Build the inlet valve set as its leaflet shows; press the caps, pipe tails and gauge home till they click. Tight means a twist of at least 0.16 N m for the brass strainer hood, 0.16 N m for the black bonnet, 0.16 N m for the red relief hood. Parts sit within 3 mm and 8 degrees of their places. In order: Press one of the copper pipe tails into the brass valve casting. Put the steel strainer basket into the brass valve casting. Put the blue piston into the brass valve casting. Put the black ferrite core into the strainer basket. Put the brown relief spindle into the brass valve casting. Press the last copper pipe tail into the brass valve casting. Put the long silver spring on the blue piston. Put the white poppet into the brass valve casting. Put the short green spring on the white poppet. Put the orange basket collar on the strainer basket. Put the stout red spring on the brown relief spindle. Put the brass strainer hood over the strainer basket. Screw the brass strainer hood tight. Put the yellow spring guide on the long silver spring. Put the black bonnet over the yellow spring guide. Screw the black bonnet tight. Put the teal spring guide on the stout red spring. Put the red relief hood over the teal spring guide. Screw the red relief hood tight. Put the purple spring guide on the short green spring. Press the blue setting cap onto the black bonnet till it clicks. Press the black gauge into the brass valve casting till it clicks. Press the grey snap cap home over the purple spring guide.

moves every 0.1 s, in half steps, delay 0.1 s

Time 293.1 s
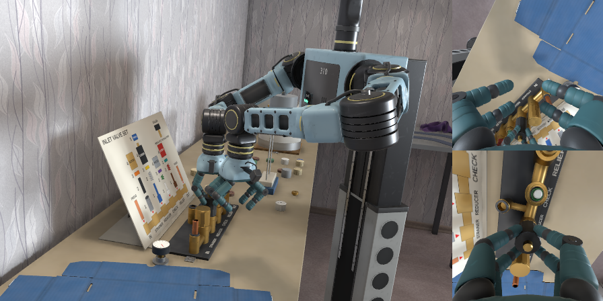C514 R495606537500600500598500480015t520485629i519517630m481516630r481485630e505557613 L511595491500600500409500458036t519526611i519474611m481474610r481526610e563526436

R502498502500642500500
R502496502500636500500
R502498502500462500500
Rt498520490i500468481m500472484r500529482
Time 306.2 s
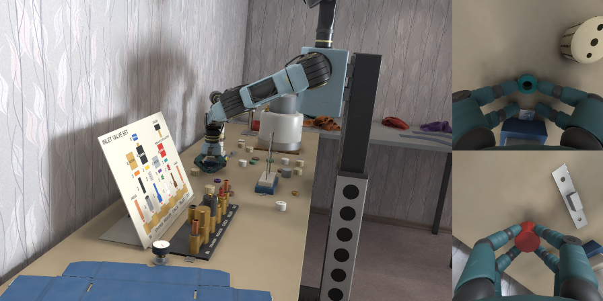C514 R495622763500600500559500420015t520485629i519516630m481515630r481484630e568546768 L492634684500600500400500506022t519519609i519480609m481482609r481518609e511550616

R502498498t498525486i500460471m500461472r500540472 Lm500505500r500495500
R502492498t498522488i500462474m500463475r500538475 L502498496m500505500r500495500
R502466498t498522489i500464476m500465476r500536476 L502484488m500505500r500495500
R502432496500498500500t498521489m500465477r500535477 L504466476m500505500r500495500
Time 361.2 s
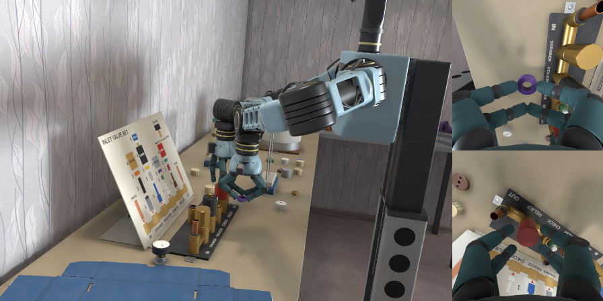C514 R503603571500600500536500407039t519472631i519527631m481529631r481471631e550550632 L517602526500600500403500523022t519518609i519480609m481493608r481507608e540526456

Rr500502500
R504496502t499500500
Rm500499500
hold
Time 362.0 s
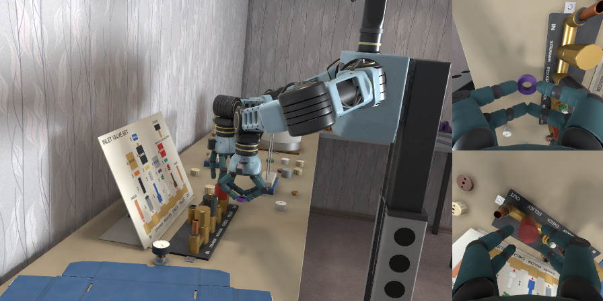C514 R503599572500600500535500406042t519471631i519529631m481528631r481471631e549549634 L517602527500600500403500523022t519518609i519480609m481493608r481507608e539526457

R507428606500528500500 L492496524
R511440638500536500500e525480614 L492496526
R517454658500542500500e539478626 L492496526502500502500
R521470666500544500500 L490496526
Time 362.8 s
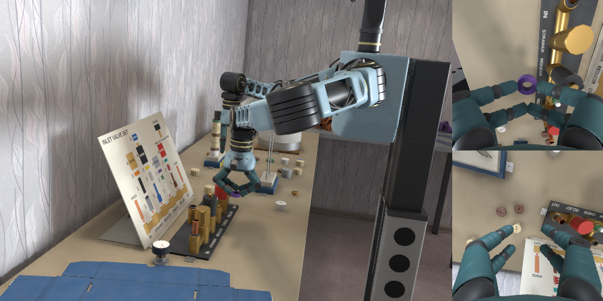C514 R508587617500600499494499400042t519471631i519529631m481528631r481471631e564545668 L513602535500600501403500523022t519518609i519480609m481493608r481507608e533528463

R547498668502550498500 L482496542
R553498666500550498500 L482494542502500502500
R559498664500550500500 L480496540
R565498662502550500500 L482496540502500502500
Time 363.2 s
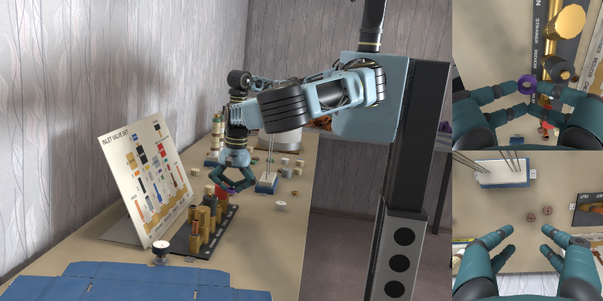C514 R516587643500600499467499406042t519471631i519529631m481528631r481471631e581542682 L510601541500600502403499523022t519518609i519480609m481493608r481507608e529529468

R569498658502550500500 L482498538502500502500
R575498654502552498500 L484502538
R579498652502552498500 L482504538
R585496648502552498500 L482506538502500502500
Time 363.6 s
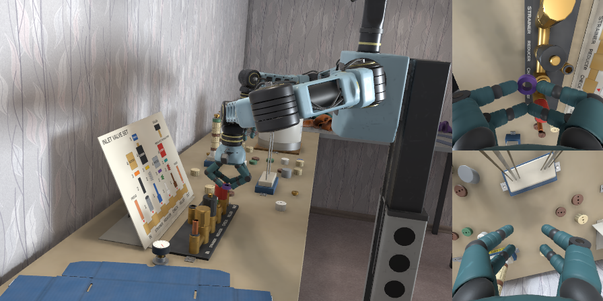C514 R527587667500600499442499418042t519471631i519529631m481528631r481471631e600534691 L506601548499600502403499523022t519518609i519480609m481493608r481507608e525530474

R589496646502550500500 L484506536
R595496643500550500500 L484506536504500502500
R599496639500550500500 L484506534
R605496635500550500500 L486508530
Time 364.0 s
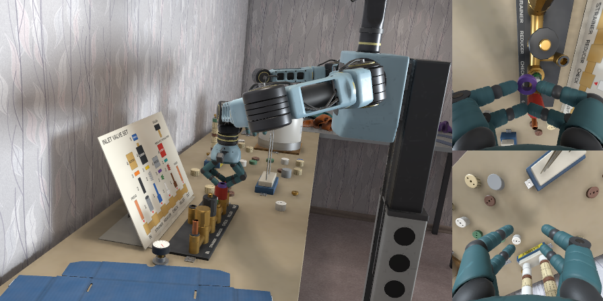C514 R541587690500600499422499437042t519471631i519529631m481528631r481471631e617520693 L504602554499600504403498523022t519518609i519480609m481493608r481507608e522531479

R609496631502550498500 L488510524
R613496627502550498500 L490512518
R617496625502550500500 L494512512
R621500621502548500500 L496514510
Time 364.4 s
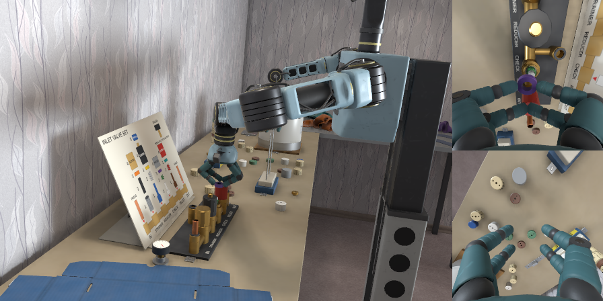C514 R558587711500600499408499460042t519471631i519529631m481528631r481471631e628507690 L502604557499600504403498523022t519518609i519480609m481493608r481507608e521532483

R625504617502548500500 L496514508
R627518611502546500500e530476484 L496514508
R627534603502546498500 L496514506
R621560595502542498500 L498512504
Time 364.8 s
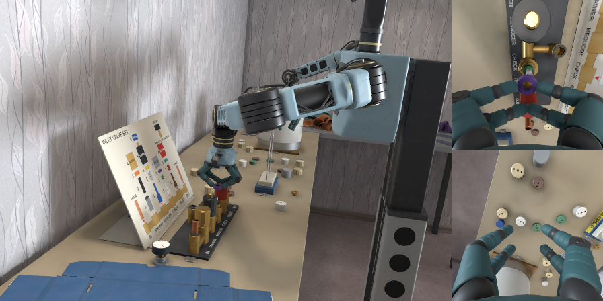C514 R577589729499600499401499484042t519471631i519529631m481528631r481471631e633502687 L501607559499600504403498523022t519518609i519480609m481493608r481507608e520533485

R612584583502538498500 L500510502502500500500
R592610565502530498500 L500510500
R570624546502522498500 L500508500
R546616526502514498500 L500508498
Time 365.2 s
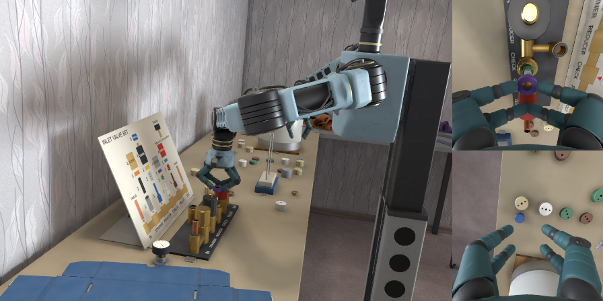C514 R593604740499600499400499503042t519471631i519529631m481528631r481471631e631507689 L501608559499600505403498523022t519518609i519480609m481493608r481507608e520534485

R528598512 L500506498
R514572504 L502506498
R506550498 L502504498
R502530496 L502504498
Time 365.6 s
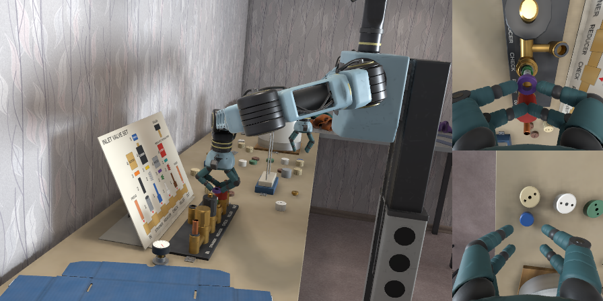C514 R596618743500600499400500506042t519471631i519529631m481528631r481471631e627515691 L501609560499600505403497523022t519518609i519480609m481493608r481507608e520535485

R500514496
hold
hold
hold
hold
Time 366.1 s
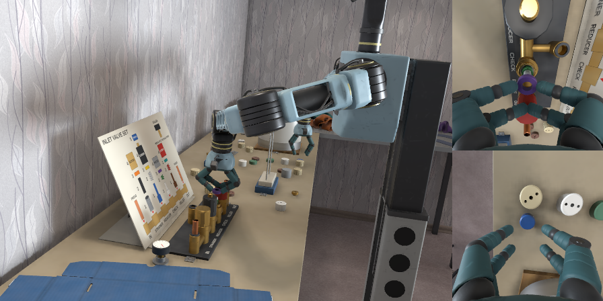C514 R596620742500600500400500506042t519471631i519529631m481528631r481471631e626516691 L501610560499600505403497523022t519518609i519480609m481493608r481507608e520535485

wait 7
R500498496
R500498494
hold
hold
hold
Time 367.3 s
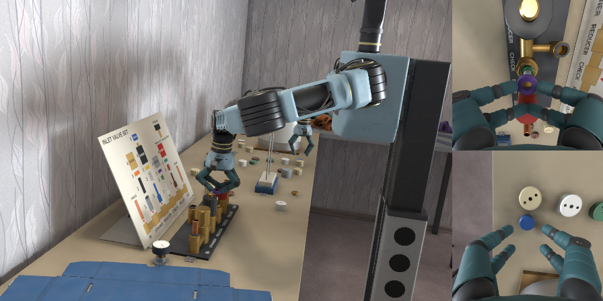C514 R596620742500600500400500506042t519471631i519529631m481528631r481471631e626516691 L501610560499600505403497523022t519518609i519480609m481493608r481507608e520535485

hold
L502500498498500500500
L502504496496500498500
L500506496494500498500
L500508494492500498500e494496514
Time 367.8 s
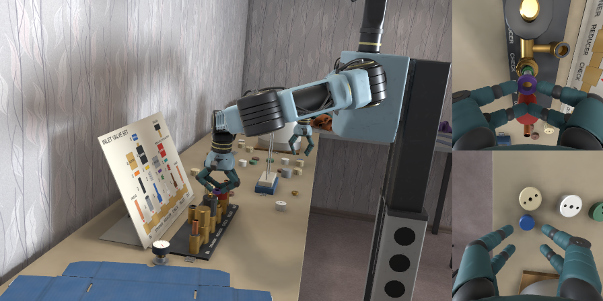C514 R596620742500600500400500506042t519471631i519529631m481528631r481471631e626516691 L501610559499600503403499523022t519518609i519480609m481493608r481507608e520535486

L500508494492500498500e494496514
L500508494492500498500e494498516
L500508496494500498500e496500512
L500508496
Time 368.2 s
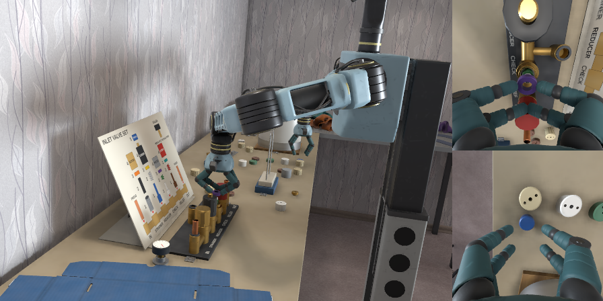C514 R596620742500600500400500506042t519471631i519529631m481528631r481471631e626516691 L500612559500600499403501523022t519518609i519480609m481493608r481507608e519535488

L500508496
L502510496
L502510498
L502512498
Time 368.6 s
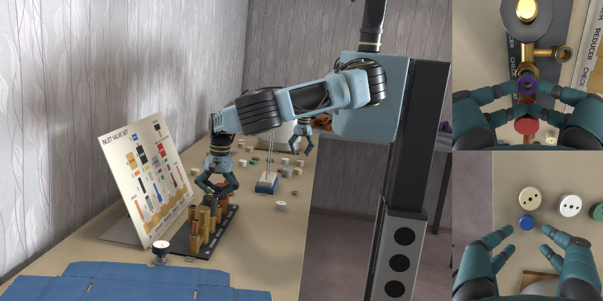C514 R596620742500600500400500506042t519471631i519529631m481528631r481471631e626515691 L500613559501600498403501523022t519518609i519480609m481493608r481507608e519535489

L502512498
L502512498
hold
L502506498
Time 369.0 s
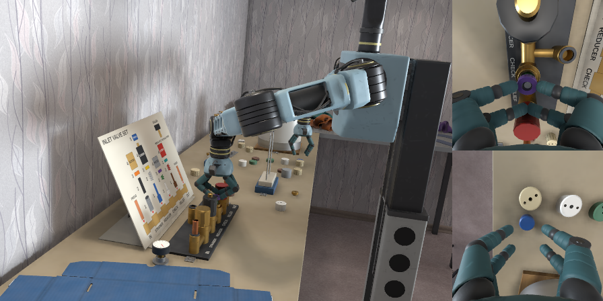C514 R596620742500600500400500506042t519471631i519529631m481528631r481471631e626515691 L500615559501600498403501523022t519518609i519480609m481493608r481507608e519536489

hold
hold
hold
hold
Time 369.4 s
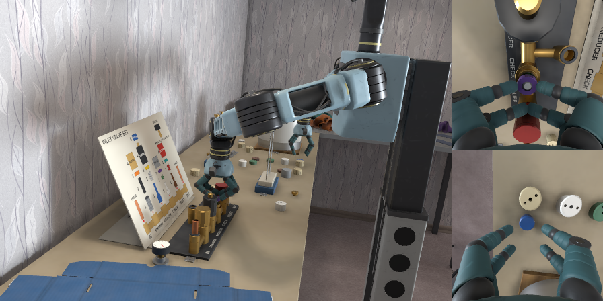C514 R596620742500600500400500506042t519471631i519529631m481528631r481471631e626515691 L500616559501600498403501523022t519518609i519480609m481493608r481507608e519536489

R502504498 Lt500499500i500502499m500501499r500499499
R502512500500500502500 L500498498t500500501i500500501m500500501r500500501
R502518500 Lt500502500i500498500m500498500r500502500
R502520500 Lt500504500i500496500m500495500r500505500
R502518500 Lt500508502i500492503m500484500r500516500
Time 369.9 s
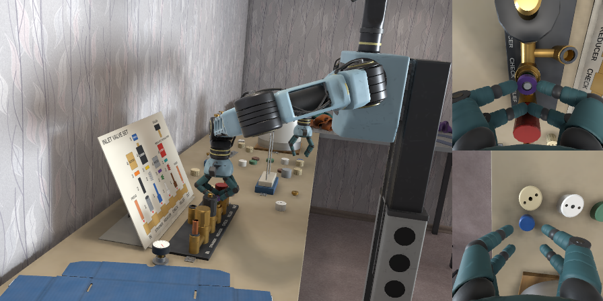C514 R596622742499600499400500506042t519471631i519529631m481528631r481471631e625517691 L500615559501600498403501523025t519520609i519479609m481492609r481508609e519536489

R502516498 L502494496t500508503i500492504m500483502r500517502
R502516498 L500474492t500504501i500496502m500486502r500514502
R502514498 L498448482i500500499
R504512500 L488424454i500502498
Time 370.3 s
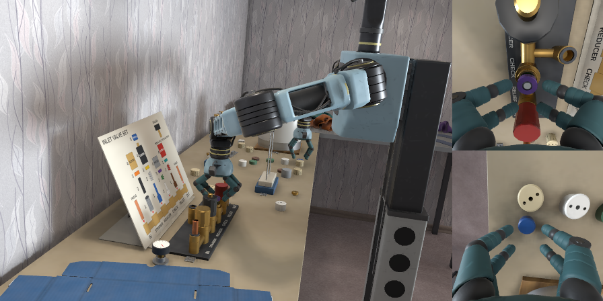C514 R596625742499600499400499506042t519471631i519529631m481528631r481471631e624519692 L500614558501600498403501523039t519527611i519472612m481476610r481523610e519535488

R502510498 L478412422m500498500r500502500
R502508498 L471428400
R502506498 L471458392
R502506498 L476490418
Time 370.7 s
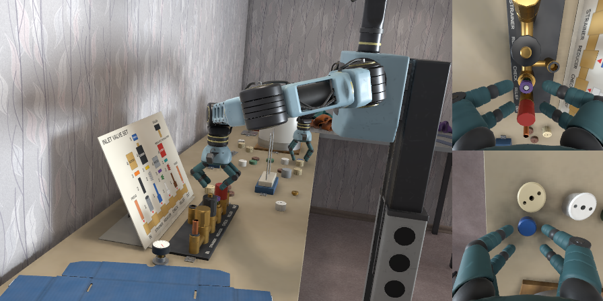C514 R596627742499600499400499506042t519471631i519529631m481528631r481471631e623521692 L497602547500600499403501523036t519526611i519474610m481474610r481526610e523529476

R502506498 L488512450
L494516476
L498512490
R500500498
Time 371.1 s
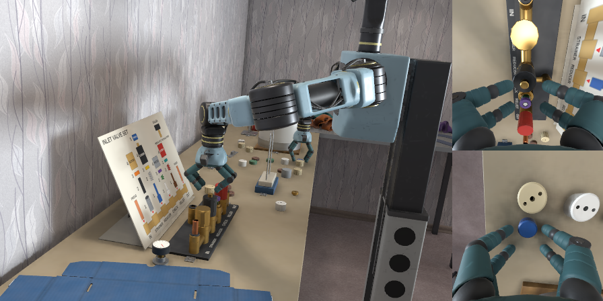C514 R596628742499600499400499506042t519471631i519529631m481528631r481471631e623521692 L494603539501600498403501523036t519526611i519474610m481474610r481526610e525529473

hold
hold
hold
hold
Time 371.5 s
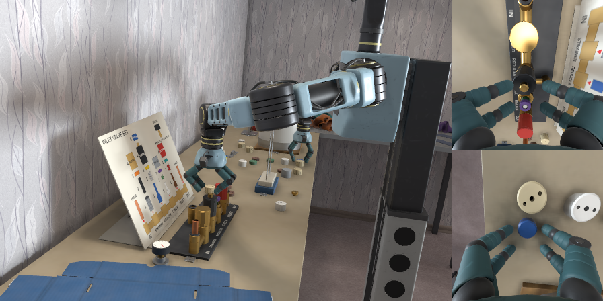C514 R596628742499600500400500506042t519471631i519529631m481528631r481471631e623521692 L494603539501600498403501523036t519526611i519474610m481474610r481526610e526529473

hold
Lt500505507i500495507m500495507r500505507
Lt500517516i500482517m500483517r500518517
R502498498 Lt500530519i500469520m500469520r500531520
Lt500533513i500469515m500469515r500531515
Lt500523506i500474506m500474506r500525506
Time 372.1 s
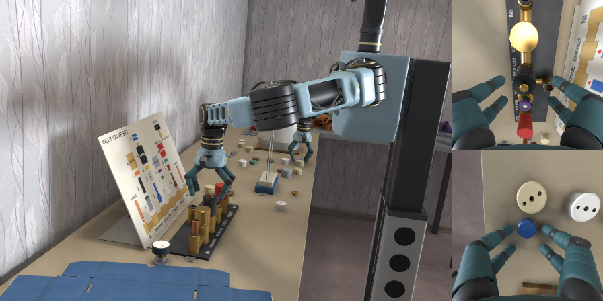C514 R596628742499600500400499506042t519471631i519529631m481528631r481471631e623521692 L494603539501600498403501523090t519554630i519448630m481448630r481552630e525529473

Lt500512501i500486501r500514501
hold
hold
Rt500505500i500495500m500496500r500505500 L494488472500480500500t500494500i500507500m500507500r500493500
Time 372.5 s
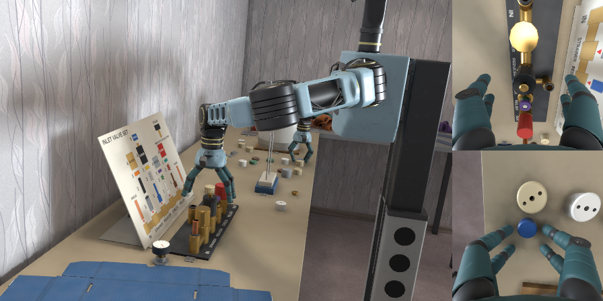C514 R596628742499600499400500506042t519471631i519529631m481528631r481471631e623522692 L494603539501600498403501523112t519566631i519434631m481434631r481566631e525529473

R502498496 L484476442502458502500t500488500i500513500m500513500r500487500
Ri500495500m500496500r500505500 L474462410502432502500t500488500
R502496496502500500500t500505500i500495500m500496500r500505500 L471456394502420502500t500489500i500511500m500512500r500489500
Rt500505500i500495500m500496500r500505500 L475460406502430502500t500489500i500512500m500512500r500488500
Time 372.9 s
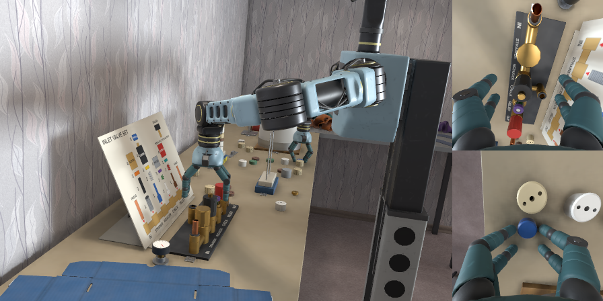C514 R596628742499600500400500506032t519476631i519524631m481524631r481476631e623521692 L491598528500600499400500495090t519553631i519447631m481447631r481553631e531527465

Rm500496500 L480470430502448502500t500489500i500512500m500512500r500488500
Rt500505498i500490497m500491498r500509497 L488482458500470500500t500489500i500512500m500512500r500488500
Rt500517493i500472488m500474489r500527488 Lt500489500i500512500m500512500r500489500
Rt500527487i500459476m500462478r500538477 Lt500489500i500512500m500512500r500488500
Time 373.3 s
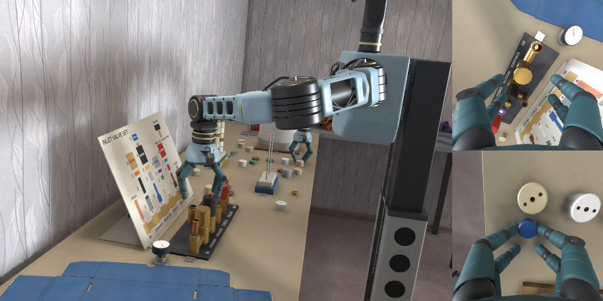C514 R596628742500600500400500506024t519480630i519520631m481514629r481487629e623521692 L488595520500600500404500472064t519540631i519460631m481460631r481540631e535525461

R502494498t500523489i500464480m500472484r500528484 Lt500496500i500503500m500503500r500497500
R500470496t500520492i500468485m500486493r500514493 L502500498t500496499i500507499m500507499r500493499
R498440494t500515495i500475489m500492497r500508497 Lt500495500i500505500m500505500r500495500
R488400488500496500500t500512497i500479492m500496499r500504499 Lt500497499i500504499m500504499r500496499
